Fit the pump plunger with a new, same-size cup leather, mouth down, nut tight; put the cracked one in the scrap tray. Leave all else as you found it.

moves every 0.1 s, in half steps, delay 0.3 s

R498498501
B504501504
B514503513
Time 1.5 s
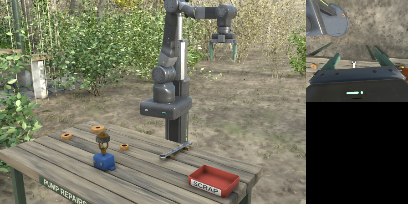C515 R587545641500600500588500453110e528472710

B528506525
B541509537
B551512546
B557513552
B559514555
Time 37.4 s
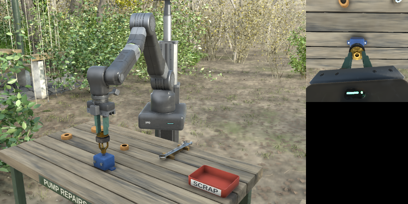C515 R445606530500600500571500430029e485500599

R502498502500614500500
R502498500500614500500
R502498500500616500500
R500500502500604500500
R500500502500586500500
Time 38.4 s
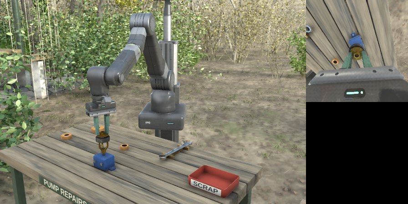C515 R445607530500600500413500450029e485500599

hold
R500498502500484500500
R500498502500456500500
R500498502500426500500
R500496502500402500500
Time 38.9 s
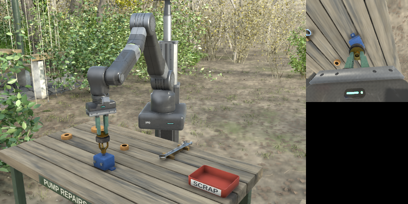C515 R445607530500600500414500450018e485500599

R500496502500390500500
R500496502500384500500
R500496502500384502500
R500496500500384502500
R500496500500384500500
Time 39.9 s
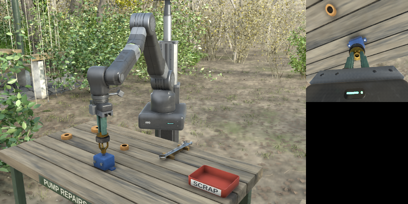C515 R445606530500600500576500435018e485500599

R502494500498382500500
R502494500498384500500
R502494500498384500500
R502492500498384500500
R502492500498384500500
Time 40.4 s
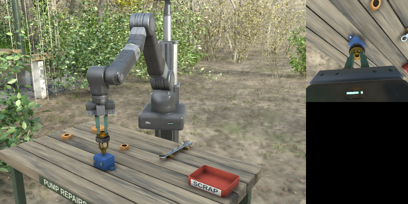C515 R445606530501600500593499538018e485500599

R502492500498384500500
R502492500498394500500
R502492502498412500500
R502496502500442500500
R502500502500474500500
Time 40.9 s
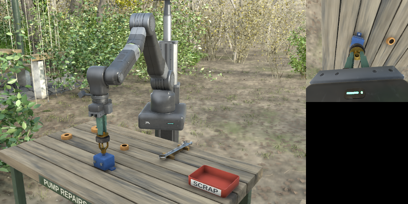C515 R445606530500600500511500599018e485500599

hold
hold
R502492502
R502484502
R500470502
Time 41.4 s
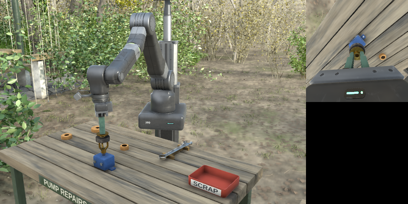C515 R445606530500600500475500597018e485499599

R498458508
R493454530
R487466557
R479514577
R478566585
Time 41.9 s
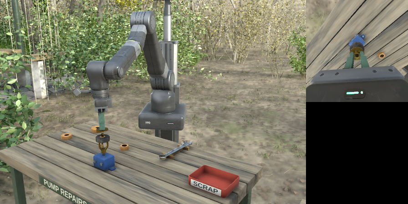C515 R445599531500600500476500597018e486495603

R478596581502500502500
R481604575
R485604563
R488598553
R492586538
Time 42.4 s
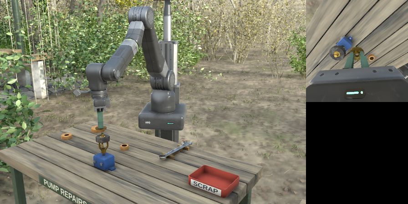C515 R439612551500600500476500597018e481494607

R495572526
R499554514
R500538508
R500524504
R502514502
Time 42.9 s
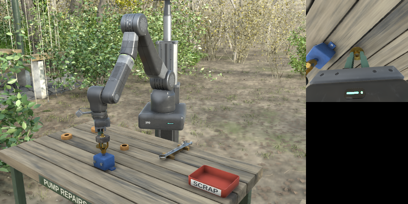C515 R436636562500600501476499597018e474503600

R502506500
R502502500498500500518
hold
hold
hold
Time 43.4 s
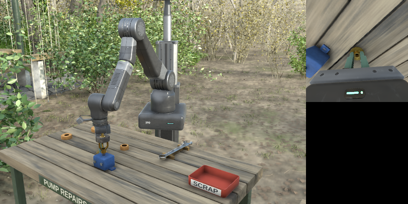C515 R436641562500600500476500597018e473505598

hold
hold
hold
hold
R500494502
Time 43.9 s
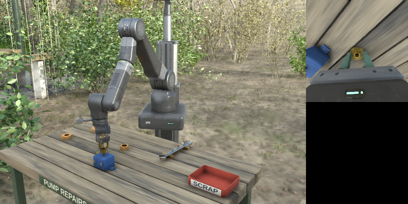C515 R436641562500600500476500597036e473505598

R500486502
R502474502
R502460500500500502540
R504434496502500506540
R506408490505498512540
R509390480507498524540
R511382469510496536530
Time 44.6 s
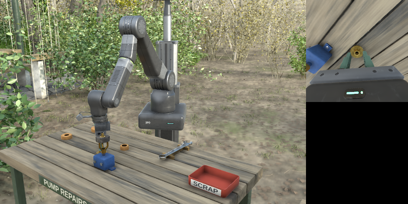C515 R436634562499600500476500597036e476500603

R514382453504494548500
R515392441497490556500
R519412435487482557500
R521436431478478551500
R523466433474474541500
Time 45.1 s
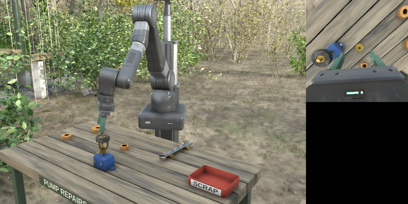C515 R439604553468595504474487596079e493488612

R521492439473472529500
R518518451477476519500
R512538465482480511500
R507552476488484507500
R503556484492490502500
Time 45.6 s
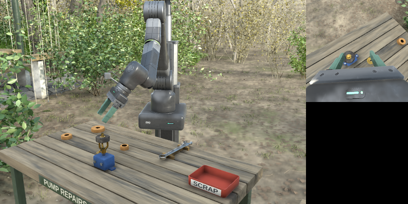C515 R444593536437574476458494591079e499487611

R498552490494494500500
R492542494
R490530496
R490520496
R494512496
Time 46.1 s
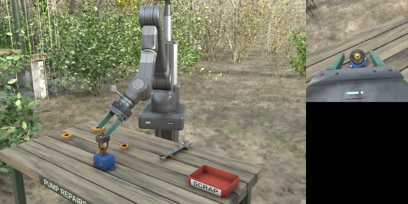C515 R445606530437568463450499586079e493494603

R498506498
R500502500
R500500502
hold
hold
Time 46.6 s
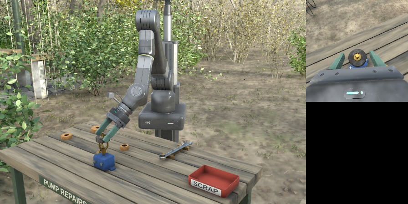C515 R443611529437568463449500586079e491497601

R500498502500500500470
hold
hold
hold
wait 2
R502494502
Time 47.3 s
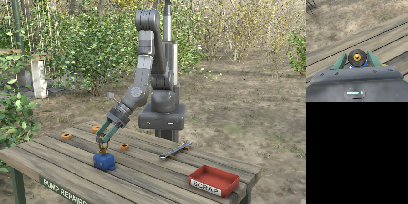C515 R443611529437568463449500586056e491497601

R502488502500500500490
R502474502
R502458502
R516444497500498500500
R538438488500496500500
R565448477500492502500
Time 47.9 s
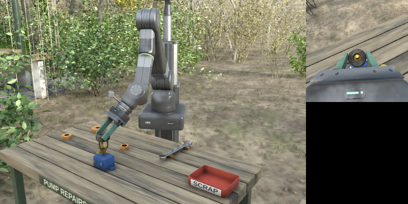C515 R443607529437568463449500586055e493494604

R595470466498488502500
R612492461498486500500
R618508459500484500500
R616518459500484500500
R614524461500484500500
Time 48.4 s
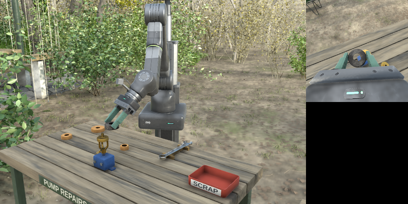C515 R460596522439568458443500582055e505490607

R614526461498484500500
R614530461498484500500
R612532461500484498500
R610534461500486498500
R610538461500486500500
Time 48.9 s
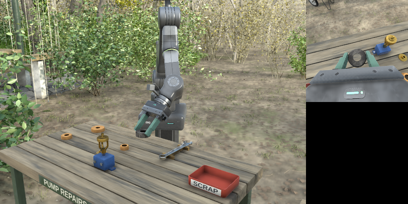C515 R492602511446567450432500573055e520496600

R610540463500484500500
R610542463500484498500
R608544463500486498500
R603544465500486500500
R593542470500486500500
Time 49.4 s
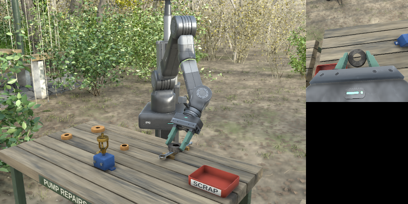C515 R522612500453568443422499563055e536507592

R577538474500488498500
R559532479500492498500
R539524486500494500500
R524518493
R512510497500498498500
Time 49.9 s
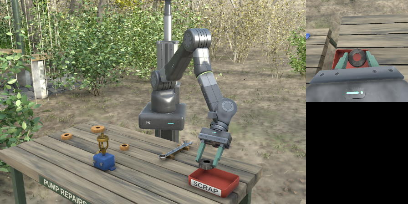C515 R547624491460568438416500554055e548521587

hold
hold
hold
hold
hold
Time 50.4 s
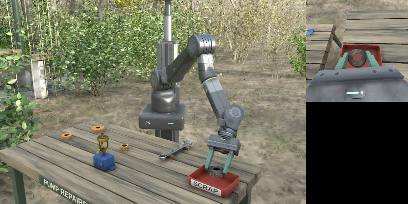C515 R552628489462569438414500552055e550524586

R494496502
hold
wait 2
R498502502498498500500
R496506502
R492514500500496500500
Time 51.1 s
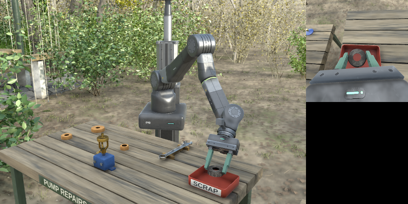C515 R552628489462569438414500552055e550523586

R490520498500494500500
R490524496500492500500
R490524498500492500500
R492522500
R494520500498498500500
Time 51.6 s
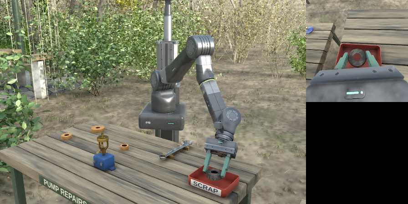C515 R550632489465568436412500548055e548526583

R496518500
R498514502500498500500
R498508502
R498504502500500500511
hold
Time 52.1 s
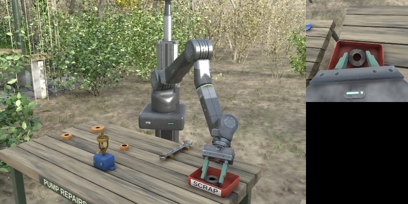C515 R549638488466568435411500545055e547529581

hold
hold
hold
hold
hold
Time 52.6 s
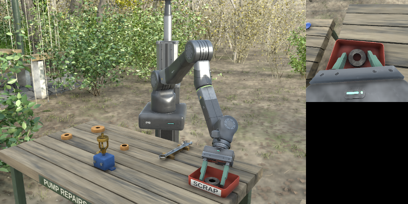C515 R549639488466568435411500545066e547530580

hold
R498490502
R498480502
R498464502
R492448502500502500500
R476428501500504500500
R456418500500508500500
R426418501500512500500
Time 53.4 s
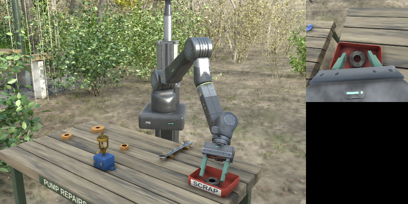C515 R548632488466568435411500546066e546525583

R400426505500516500517
R386436509500520500500
R380446513500522500500
R379456518500522502500
R375462522500522502500
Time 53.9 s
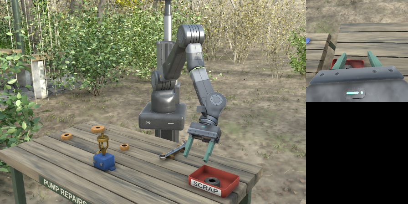C515 R527612489459568439417500556066e535511589

R375468528500524502500
R375472532500524500500
R376478538500524500500
R376482544500524502500
R380484547500524502500
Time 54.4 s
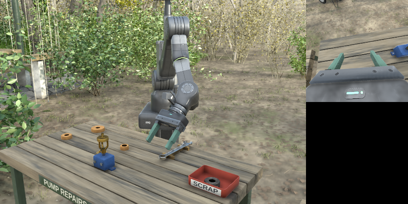C515 R494602495446568450431499572083e521503592

R382486553500524502500
R383488559500524502500
R385492565500524500500
R389494569500524500500
R391496573500524502500
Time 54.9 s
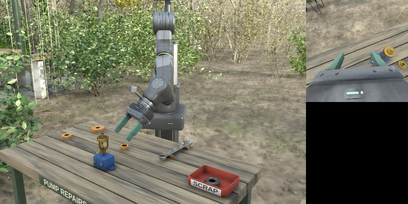C515 R461599508436567463449498586083e506498596

R395500579500524502500
R400502583500524502500
R404504586500526500500
R406506590498526500500
R412510596498524502500
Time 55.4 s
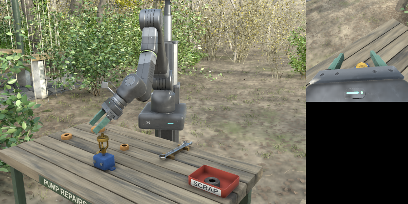C515 R432599528429567478469498595083e493495602

R416512600500524502500
R423516604500526502500
R427520605500526500500
R433524609500526500500
R439528611500526502500
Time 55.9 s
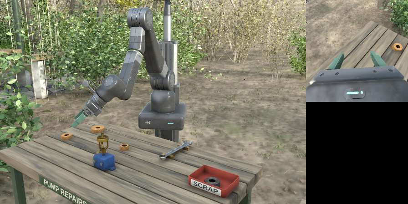C515 R408602554425566495492499600083e479494608

R445532613500524502500
R451538614500524500500
R459546612500524500500
R465556608500524502500
R472564597498520502500
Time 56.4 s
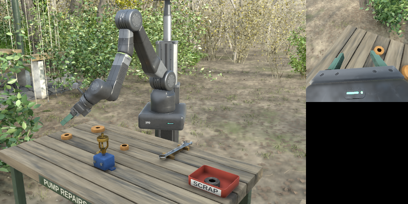C515 R391611584426566512516499599083e465496615

R482566581498516500500
R489560559500512500500
R494552538500510500500
R499536522
R501522512500502500500
